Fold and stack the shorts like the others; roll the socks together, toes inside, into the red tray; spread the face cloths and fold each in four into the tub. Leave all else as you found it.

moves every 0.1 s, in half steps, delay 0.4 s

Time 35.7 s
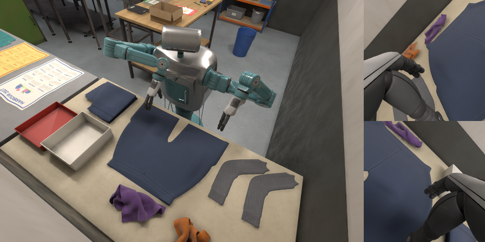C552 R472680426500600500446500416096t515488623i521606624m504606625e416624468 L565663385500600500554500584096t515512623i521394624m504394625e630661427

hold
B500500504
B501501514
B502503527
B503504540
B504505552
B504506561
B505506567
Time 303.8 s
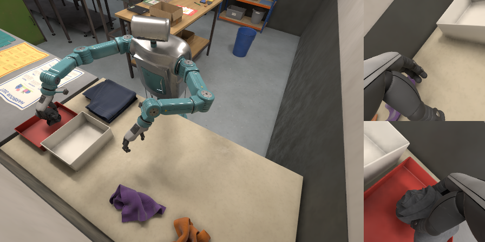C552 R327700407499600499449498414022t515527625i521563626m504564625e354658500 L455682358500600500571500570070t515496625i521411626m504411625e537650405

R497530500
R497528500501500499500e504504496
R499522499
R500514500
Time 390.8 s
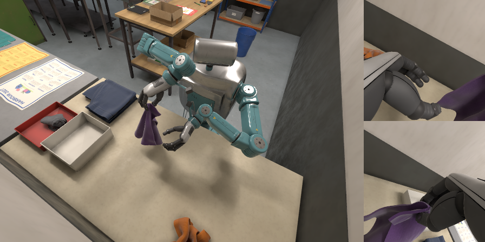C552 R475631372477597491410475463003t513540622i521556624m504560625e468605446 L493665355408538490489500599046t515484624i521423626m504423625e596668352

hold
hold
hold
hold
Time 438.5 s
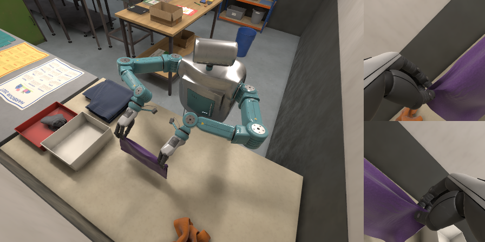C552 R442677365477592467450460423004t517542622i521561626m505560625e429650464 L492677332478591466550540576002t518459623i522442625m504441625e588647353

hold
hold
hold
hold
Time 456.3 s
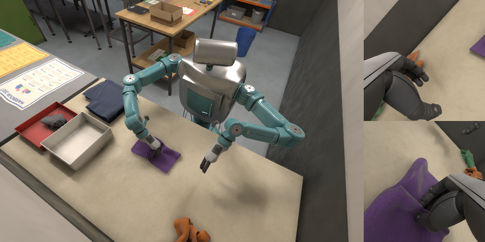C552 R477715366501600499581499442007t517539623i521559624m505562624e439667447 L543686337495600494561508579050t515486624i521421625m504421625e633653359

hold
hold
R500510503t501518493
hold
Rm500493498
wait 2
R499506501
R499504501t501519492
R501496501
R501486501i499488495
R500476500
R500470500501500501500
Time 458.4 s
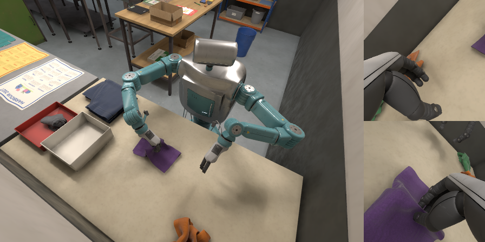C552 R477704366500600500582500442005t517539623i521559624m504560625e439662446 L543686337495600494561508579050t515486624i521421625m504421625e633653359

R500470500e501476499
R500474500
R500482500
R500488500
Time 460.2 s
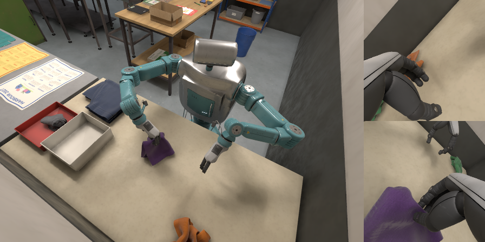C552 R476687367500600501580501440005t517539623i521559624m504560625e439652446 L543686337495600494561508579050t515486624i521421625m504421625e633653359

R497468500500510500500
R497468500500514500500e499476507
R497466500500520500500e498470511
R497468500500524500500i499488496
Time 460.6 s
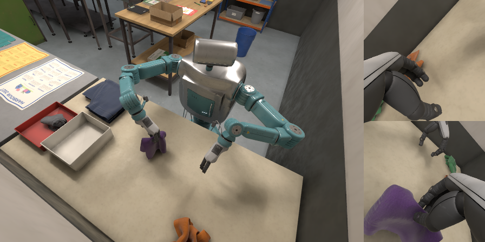C552 R476680367500600500577500436005t517539623i521559624m504560625e439649447 L543686337495600494561508579050t515486624i521421625m504421625e633653359

R496474502500524500500
R496478502500522500500
R497486500500518500500i499487495m501493497
R499492499500512500500
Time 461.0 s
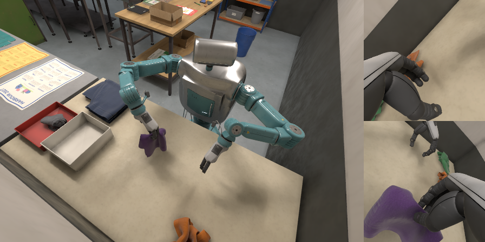C552 R476672367500600500569500428005t516539623i521559624m504560625e439644448 L543686337495600494561508579050t515486624i521421625m504421625e633653359

Rt502520492
Rm500493497
hold
hold
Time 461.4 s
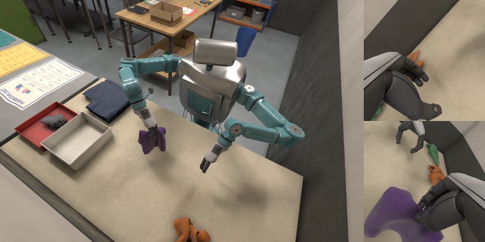C552 R475668367500600500557500418005t515539623i521558624m504560625e438640450 L543686337495600494561508579050t515486624i521421625m504421625e633653359

hold
hold
hold
hold
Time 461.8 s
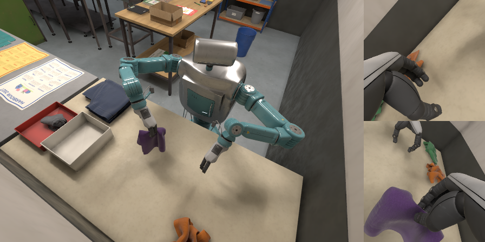C552 R475668367500600500555500417005t515539623i520558624m504560625e438640450 L543686337495600494561508579050t515486624i521421625m504421625e633653359

hold
hold
hold
hold
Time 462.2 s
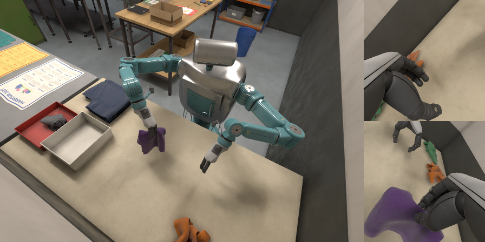C552 R475668367500600500555500417005t515539623i520558624m504560625e438640450 L543686337495600494561508579050t515486624i521421625m504421625e633653359

hold
hold
hold
hold
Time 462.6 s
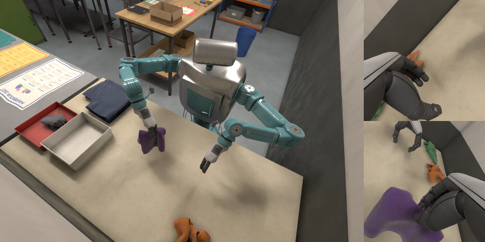C552 R475668367500600500555500417005t515539623i520558624m504560625e438640450 L543686337495600494561508579050t515486624i521421625m504421625e633653359

hold
hold
hold
hold
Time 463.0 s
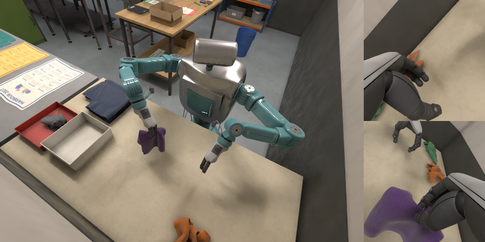C552 R475668367500600500555500417005t515539623i520558624m504560625e438640450 L543686337495600494561508579050t515486624i521421625m504421625e633653359

hold
hold
hold
hold
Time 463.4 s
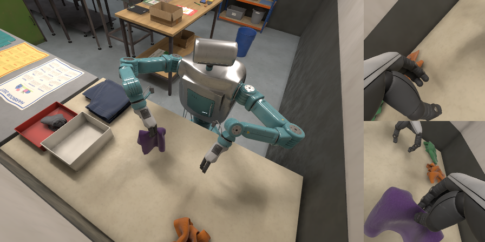C552 R475668367500600500555500417005t515539623i520558624m504560625e438640450 L543686337495600494561508579050t515486624i521421625m504421625e633653359

hold
hold
hold
hold
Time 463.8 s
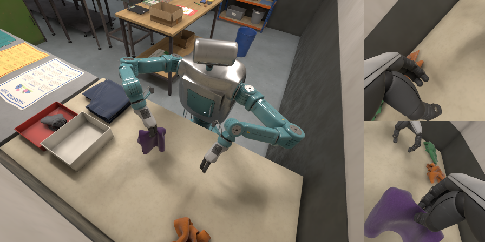C552 R475668367500600500555500417005t515539623i520558624m504560625e438640450 L543686337495600494561508579050t515486624i521421625m504421625e633653359

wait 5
R504500498499500499500
R511500497
R521500492
R530500487497498500500
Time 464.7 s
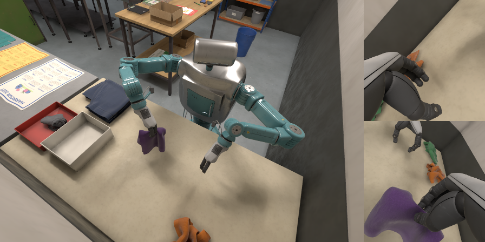C552 R475668367500600500555500417005t515539623i520558624m504560625e438640450 L543686337495600494561508579050t515486624i521421625m504421625e633653359

R537500482496498499500
R540502479
R541502481497500497500
R541502481496498496500e516494482
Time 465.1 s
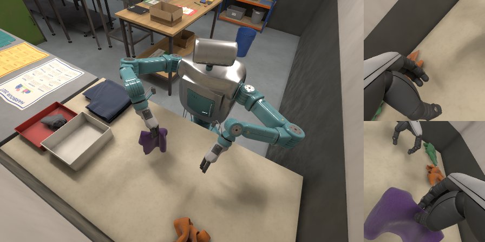C552 R478668366501600499555499417005t515539623i520558624m504560625e439640449 L543686337495600494561508579050t515486624i521421625m504421625e633653359

R539502481
R537502482497500497500
R537500482497500497500
R537502482497498497500
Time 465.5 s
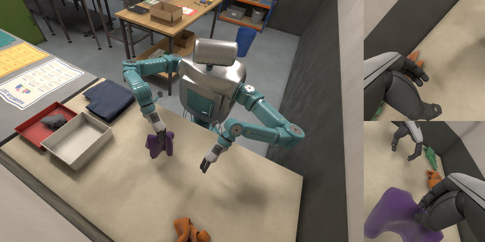C552 R486668361502600497556496417005t515539623i520558624m504560625e442640445 L543687337495600494561508579050t515486624i521421625m504421625e633653359

R536502484496498496500
R535502485
R533502484496498499500
R533502484496498499500
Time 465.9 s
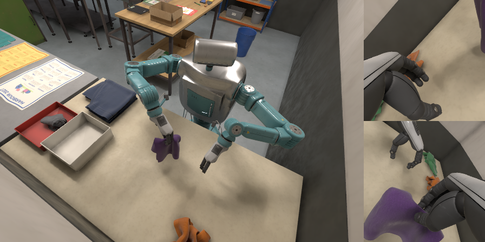C552 R494668357504600495557494418005t515539623i520558624m504560625e446639441 L543686337495600494561508579050t515486624i521421625m504421625e633653359

R532502485496498496500
R530502487
R528504487494498498500
R528504487494498498500
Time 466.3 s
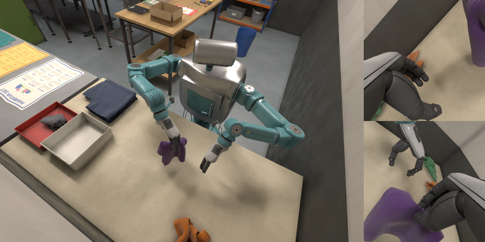C552 R502669354505600492558491419005t515539623i520559624m504560625e449640437 L543686337495600494561508579050t515486624i521421625m504421625e633653359

R523506489496498496500e509502492
R522506490494498495500
R512514495490498494500
R501522501488498492500
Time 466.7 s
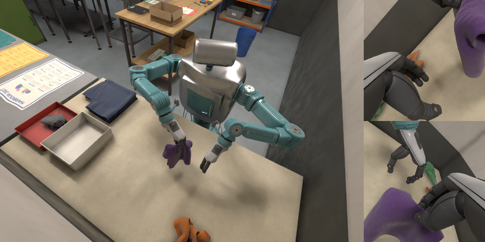C552 R509670350508599489559486420005t515539623i520559625m504560625e453641434 L543686337495600494561508579050t515486624i521421625m504421625e633653359

R492524503490500491500 L499500499
R489522506490500491500
R482516511488500492500 L500500500
R474512514490500491500
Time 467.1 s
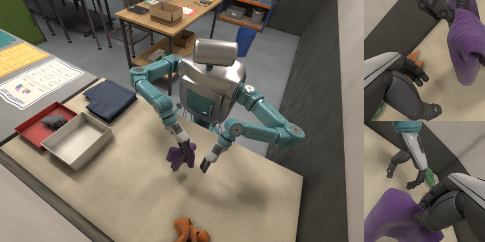C552 R512672349512598484559480422005t516539623i520559625m504560625e453643433 L543686337495600494561508579050t515486624i521421625m504421625e633653359

R471506514493500493500
R472502513494498495500
R472502513496498496500
R471502514496500496500e476508527
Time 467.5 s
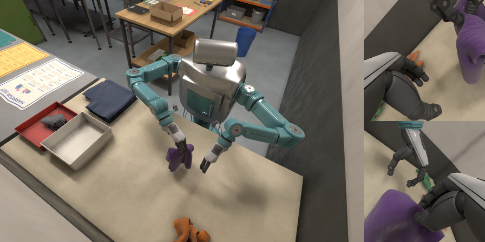C552 R509676350518595476558470424005t516540623i520559625m504560625e447648437 L543686337495600494561508579050t515486624i521421625m504421625e633653359

R471502514496500496500e478506528
R470502513496500496500
R471502514494500495500
R471504514494500495500
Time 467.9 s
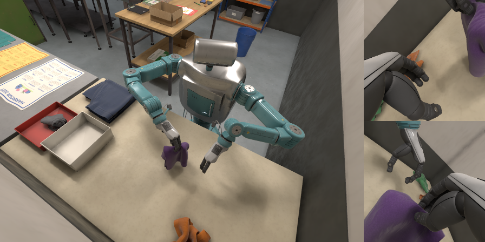C552 R503677353522593472557464426005t516540623i520559625m504560625e440653444 L543687337495600494561508579050t515486624i521421625m504421625e633653359

R471506514494500495500
R471508514493500496500
R471510514493500496500
R471512514494500495500
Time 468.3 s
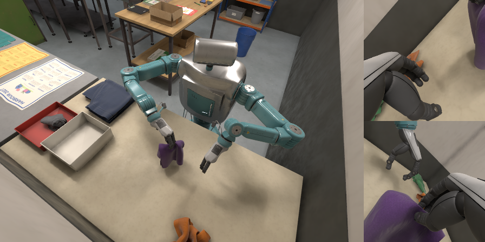C552 R496677356525591468555459427005t516540623i520559625m504560625e436656450 L543687337495600494561508579050t515486624i521421625m504421625e633653359

R472514513494500495500
R474516511494500495500
R475518513494500495500
R475518513494500495500
